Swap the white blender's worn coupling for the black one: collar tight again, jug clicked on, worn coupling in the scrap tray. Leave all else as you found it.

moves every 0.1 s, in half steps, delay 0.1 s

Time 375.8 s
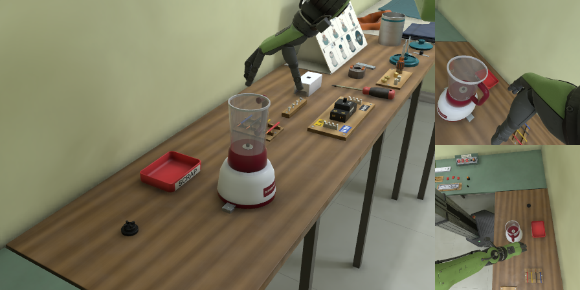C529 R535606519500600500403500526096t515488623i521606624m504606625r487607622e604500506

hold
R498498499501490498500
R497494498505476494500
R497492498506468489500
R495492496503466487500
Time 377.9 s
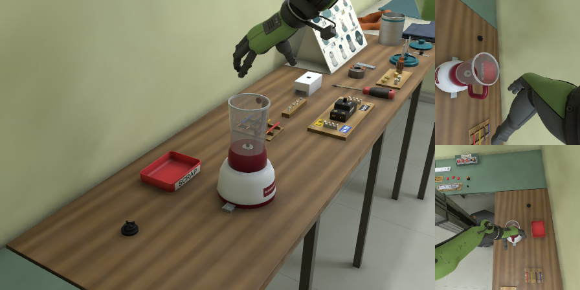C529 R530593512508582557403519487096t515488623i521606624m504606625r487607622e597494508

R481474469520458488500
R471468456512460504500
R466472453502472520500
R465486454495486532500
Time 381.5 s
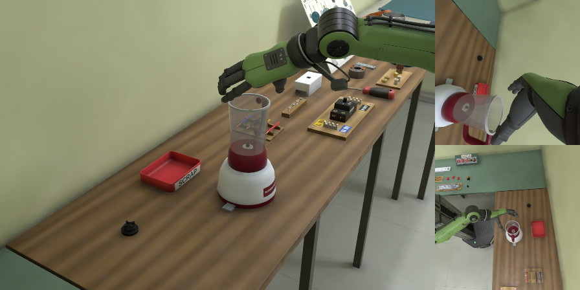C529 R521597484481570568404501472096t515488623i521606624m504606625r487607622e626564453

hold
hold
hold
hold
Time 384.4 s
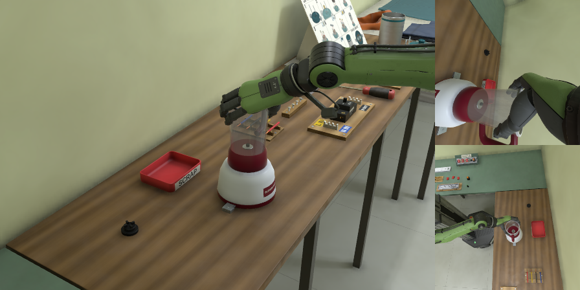C529 R520613491481571568404500473077t516501625i521592626m504593625r487590622e622567450

R497472498500502500500t503559485i499462494m500479497
R497460498i499461494
R500460497r501490500
R500460500500502500500
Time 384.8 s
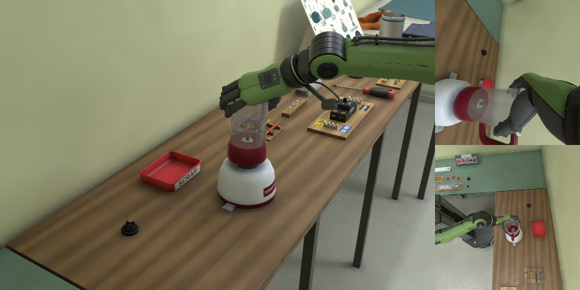C529 R520608490482571568403500474075t516502625i521592625m504592625r487589622e622566452

R499464502500504500500
R499474502
R498486499
hold
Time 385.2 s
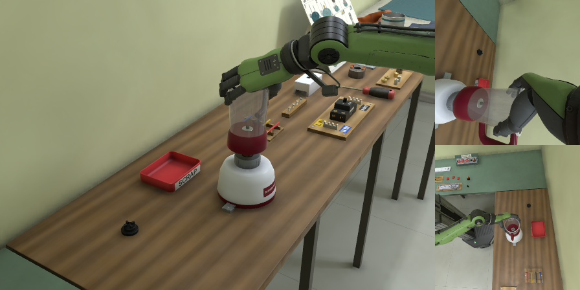C529 R519602491483571569403500476075t517502625i521592625m504592625r487589622e623565455

hold
R500498500t501559485
hold
hold
hold
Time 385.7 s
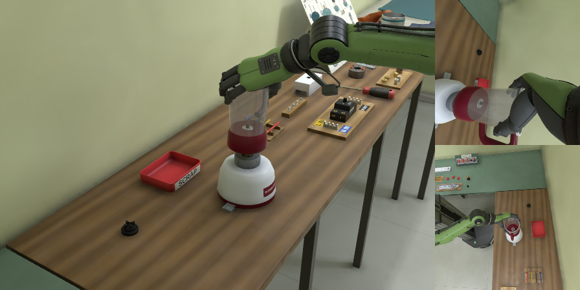C529 R519602491483571569403500476075t517502625i521592625m504592625r487589622e623564455

R500500510500502500500
R499502529500506500500
R497504555500510500500t500559485
R497508576501514498500
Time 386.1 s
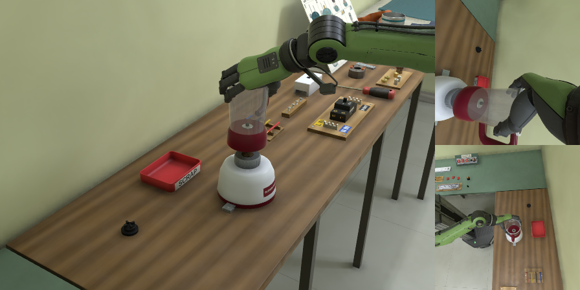C529 R519602495485571569402500479075t517502625i521592625m504592625r487589622e622564457

R497510594501518498500
R495510603500522500500
R497512604502522501500
R496512598500522500500
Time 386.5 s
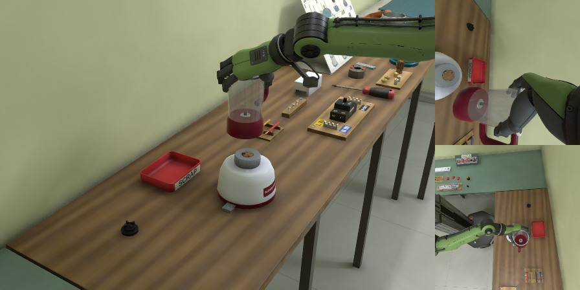C529 R519605515495570571400500493075t516502625i521592625m504592625r487589622e617561466

R495510585501518498500
R495508568501514498500
R498506548502510501500
R499502529502506501500
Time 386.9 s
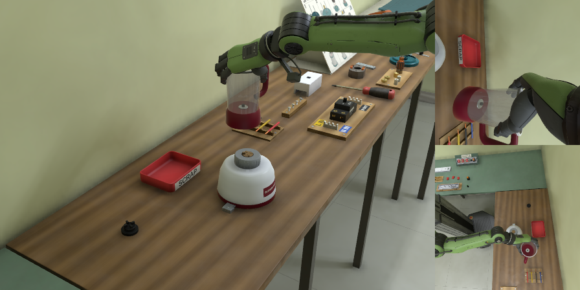C529 R519608532504570571400500506075t515502625i521592625m504592625r487589622e608559470

R501500513
hold
hold
hold
R501502498
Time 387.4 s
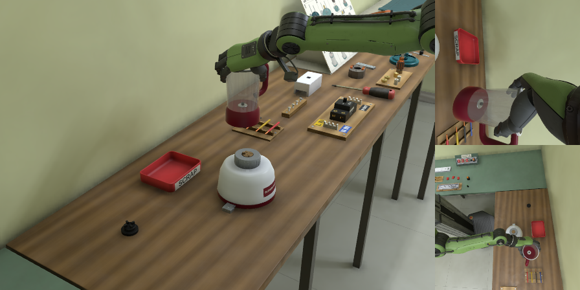C529 R519608535505570571400500507075t515502625i521592625m504592625r487589622e606559471

R501512498e500514500
R501530498e500532500
R500544497e498544499
R500552497e497548498
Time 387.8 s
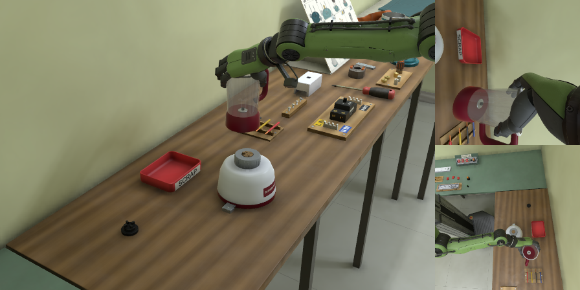C529 R519613535505570571400500507075t515502625i521592625m504592625r487589622e606562471

R500552497e497548498
R501548498t500559485r502490499e498546499
R500542497e500544500
R500542497e498544499
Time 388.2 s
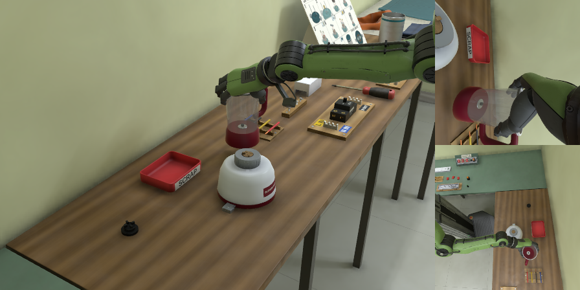C529 R519625535505570571400500507075t515502625i521592625m504593625r488589622e606573471

R500540497e500544500
R501530498e502540504
R501514498
hold
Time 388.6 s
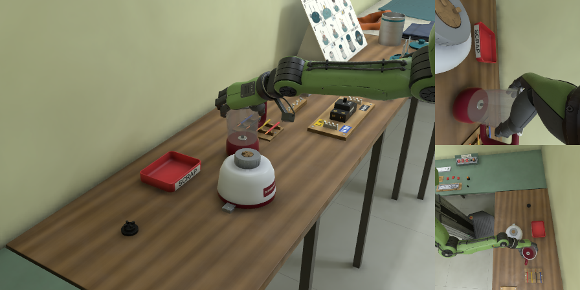C529 R519632535505570571400500507075t514502625i522592625m504593625r488590621e606582471

R498496499500500500500
Rt503559485
hold
hold
